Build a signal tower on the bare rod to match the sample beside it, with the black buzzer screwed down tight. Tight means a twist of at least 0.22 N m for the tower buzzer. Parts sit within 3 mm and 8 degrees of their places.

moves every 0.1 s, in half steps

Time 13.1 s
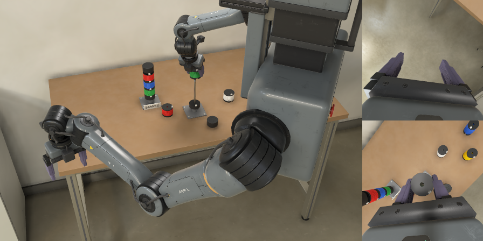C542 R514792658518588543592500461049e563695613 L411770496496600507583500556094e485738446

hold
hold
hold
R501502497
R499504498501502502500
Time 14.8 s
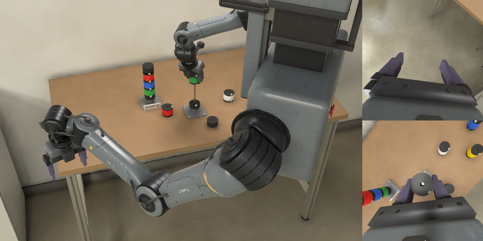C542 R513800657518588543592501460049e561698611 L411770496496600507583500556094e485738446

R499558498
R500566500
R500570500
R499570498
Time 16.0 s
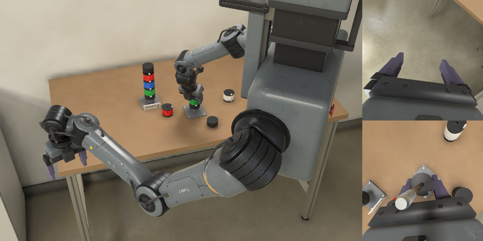C542 R513829657518588544592501460049e548717599 L411770496496600507583500556094e485738446

R500502500
hold
hold
hold
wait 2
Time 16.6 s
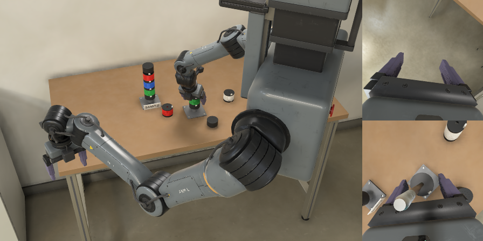C542 R513829657518588543592501460079e548717598 L411770496496600507583500556094e485738446

R495482491
R493462485
R501438497
R508422514
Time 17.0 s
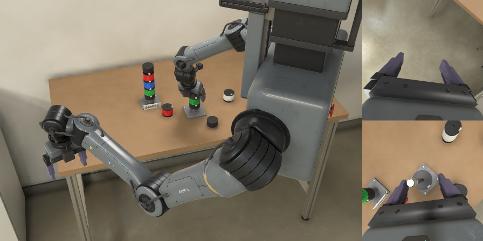C542 R513821655518588544592501461079e553711604 L411770496496600507583500556094e485738446

R522422540499498498500e535446535
R534432564
R540442579
R547452582500498500500
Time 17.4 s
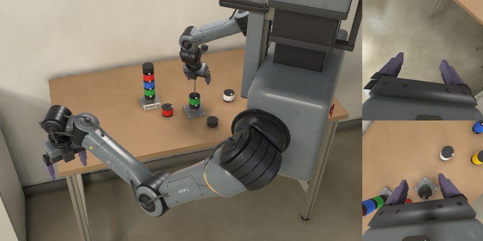C542 R519806668518588543592500462079e561701610 L411770496496600507583500556094e485738446

R557462580
R569472573498498501500
R583484557
R595496538500498500500
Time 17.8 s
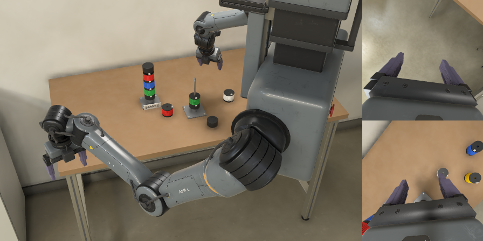C542 R534799683517589543593500463079e570697613 L411770496496600507583500556094e485738446

R602512514
R601522498500498500500
R600528489498498501500
R601530486498498501500
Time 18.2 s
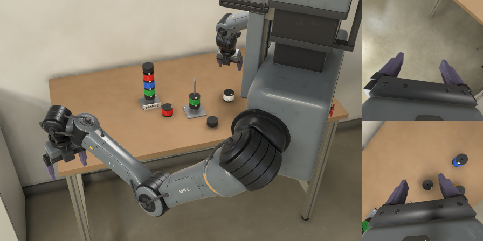C542 R557804684516589543593500464079e587694615 L411770496496600507583500556094e485738446

R600530484500498500500
R599530483500498500500
R602530483498498501500
R600530484498498501500
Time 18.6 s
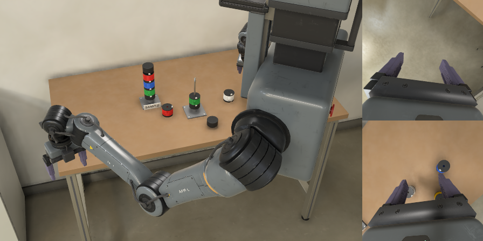C542 R579810681516589543594500466079e599690614 L411770496496600507583500556094e485738446

R588526484
R576522487500498500500
R558516491
R538512493
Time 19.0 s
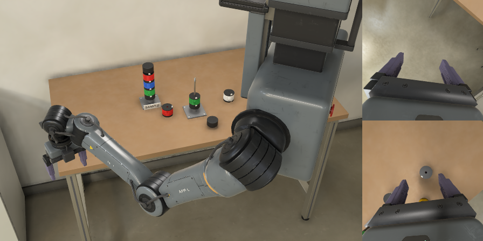C542 R596815678515589543594500467079e604689612 L411770496496600507583500556094e485738446

R517506497
hold
R500500500
hold
hold
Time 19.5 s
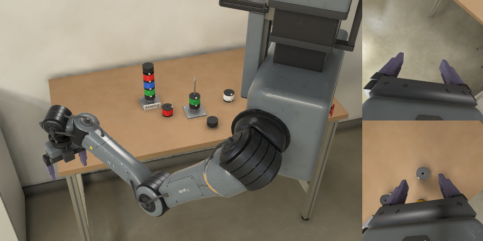C542 R598816677515589543594500467079e605689612 L411770496496600507583500556094e485738446

R500510500e497508502 L500510500e500510500
R500526500e497524502 L500526500e500528500
R497540499e500538500 L500540500e500540500
R502542499e502542499 L500542500e500542500
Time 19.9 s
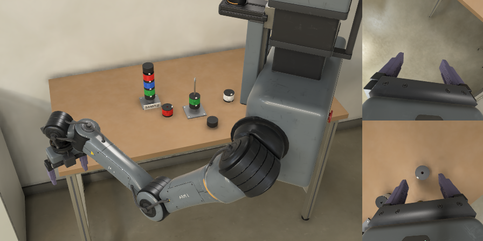C542 R598823677515589543594500467079e604694612 L411776496496600507583500556094e485743446

R501534502e502534499 L500534500e500536500
R498518501e502518499 L500518500e500522500
hold
hold
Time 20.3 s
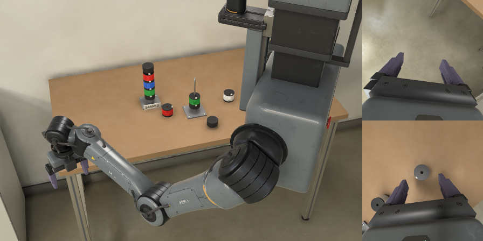C542 R598826677515589543594500467079e604699612 L411779496496600507583500556094e485748446

hold
hold
R501504502
R502514508
R504528514
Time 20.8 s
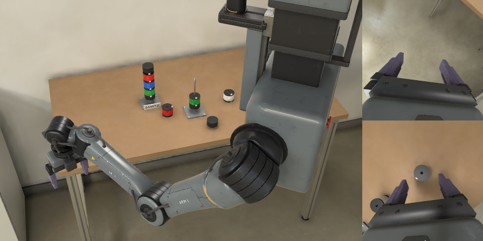C542 R598827678515589543594500467079e603700613 L411780496496600507583500556094e485748446

R505544520
R507552524500498500500
R508546521
R508536516500500500460
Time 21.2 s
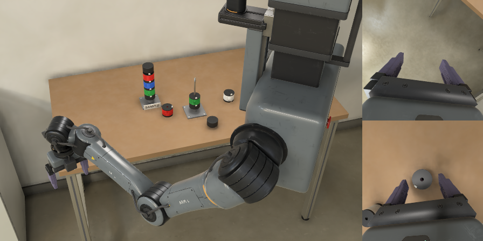C542 R600837683515589542595500468079e596712611 L411780496496600507583500556094e485748446

R505524513500500500460
R501516509502500499460
R501508506
R501504502501500502460
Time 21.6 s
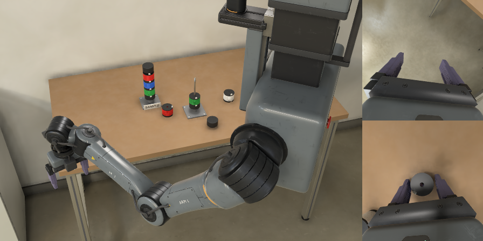C542 R600842685515589543595500467054e593719609 L411780496496600507583500556094e485748446

R503500501500500500460
R502500499500500500490
R499500498500500500490
R500500500500500500490
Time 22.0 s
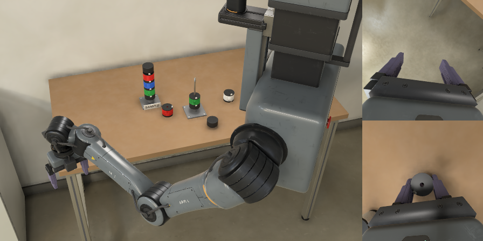C542 R601841685515589543595500467049e593719609 L411780496496600507583500556094e485748446

hold
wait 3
R495482499
R486462497500496500500
R466444495500484500500
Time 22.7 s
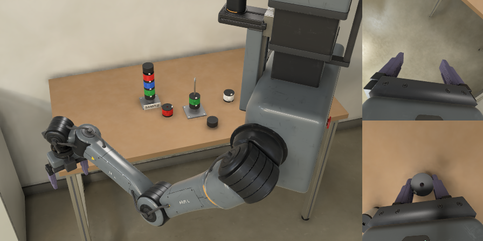C542 R599837684514589543595500469049e595713611 L411780495496600507583500556094e485748446

R444436485500474500500
R431436478498468501500
R428440478498464501500
R428446480500462500500
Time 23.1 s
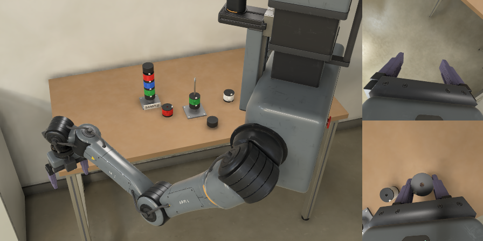C542 R585823680504589545600500491049e604698613 L411780496496600507583500556094e485748446

R429450479500462500500
R431452478500462500500
R433452482500464500500
R435456481498464501500
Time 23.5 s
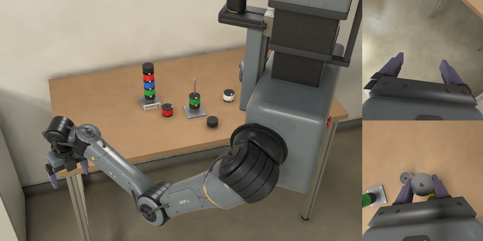C542 R570813676491589545598500520049e610691612 L411780496496600507583500556094e485748446

R437456480498462501500
R438456481500462500500
R438456481501464502500
R437456480500464500500
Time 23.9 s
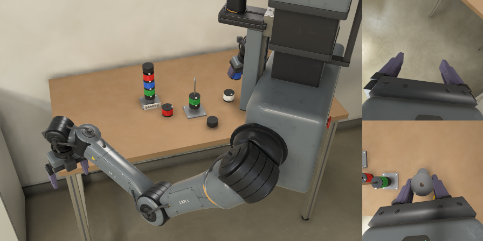C542 R556803672478589540588500547049e613687610 L411780496496600507583500556094e485748446

R436458478500464500500
R433458477498464501500
R430460477498462501500
R426464474500462500500
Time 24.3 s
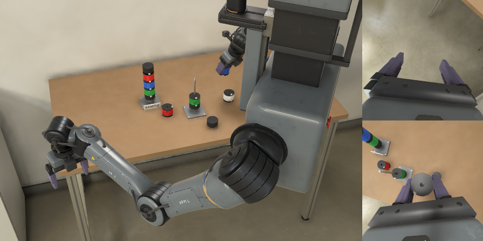C542 R541793666468589532571500570049e613686610 L411780496496600507583500556094e485748446

R422470472500464500500
R415476472500464500500
R413482471500464500500
R417494470500468500500
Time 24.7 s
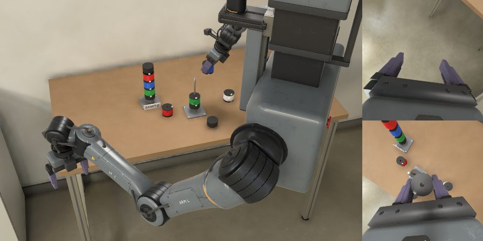C542 R523788660460589523549500587049e608689612 L411780496496600507583500556094e485748446

R426506474500474500500
R450516483498484501500
R479522492
R496516498
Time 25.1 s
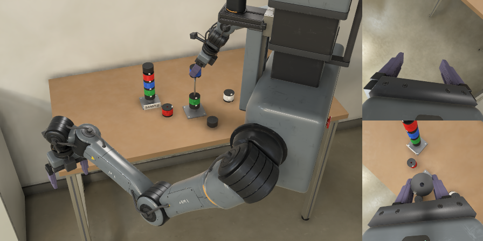C542 R512791656458589516537501593049e600693614 L411780496496600507583500556094e485748446

R500506500
hold
R500500500
hold
R500502500502500499500
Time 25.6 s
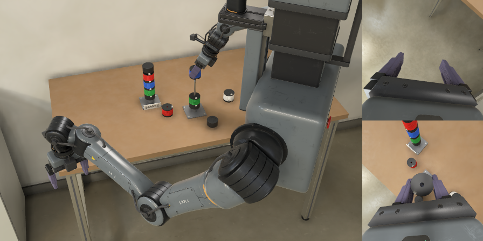C542 R512792656458589517538501593049e600694614 L411780496496600507583500556094e485748446

R499504503
R500508500
R500510500
R500510500
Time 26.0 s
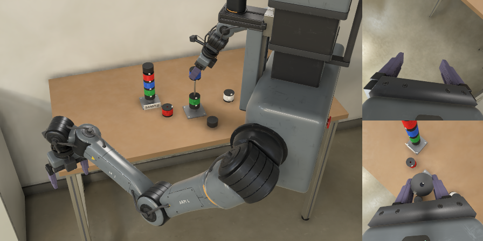C542 R512794656458589517538500593049e599694614 L411780496496600507583500556094e485748446

R500510500
R500512500
R500510500
R500504500
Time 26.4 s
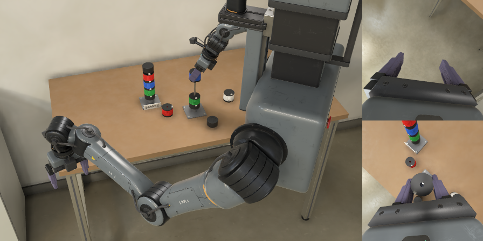C542 R512796656458589517538500593049e598695614 L411780496496600507583500556094e485748446

hold
hold
R500512500
R500524500
R500540500
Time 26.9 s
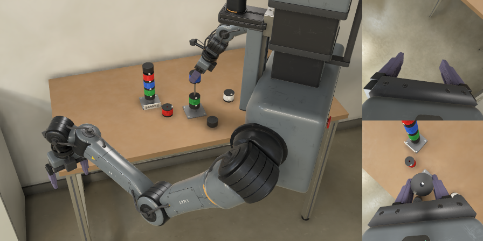C542 R512798656458589517538500593049e597696614 L411780496496600507583500556094e485748446

R500552500
R500558500
R499558498
R500548500
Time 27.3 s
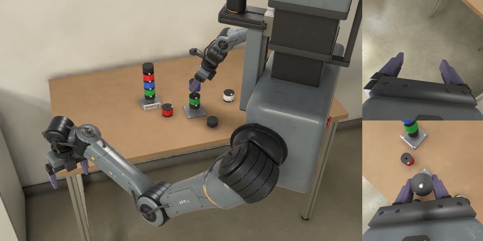C542 R512811656458589517538500593049e592702614 L411780496496600507583500556094e485748446

R500538500
R500526500
R500516500
R500512500
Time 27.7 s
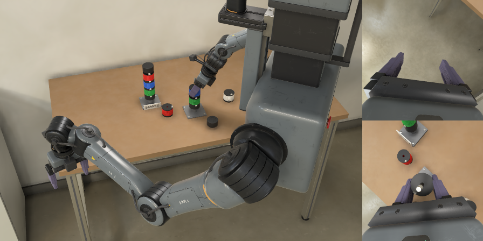C542 R512817656458589517538500593049e590706614 L411780496496600507583500556094e485748446

R500510500500500500529
hold
R500502500
hold
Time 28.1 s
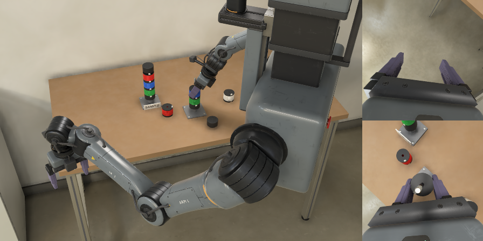C542 R512818656458589517538500593056e589707614 L411780496496600507583500556094e485748446

hold
hold
hold
hold
R507482496
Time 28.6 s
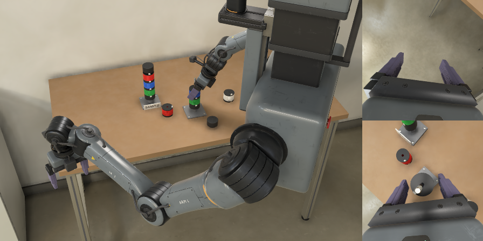C542 R512819656458589517538500593078e589707614 L411780496496600507583500556094e485748446

R516464492
R528442485500502500500
R531430470500504500500
R524438446500508500500
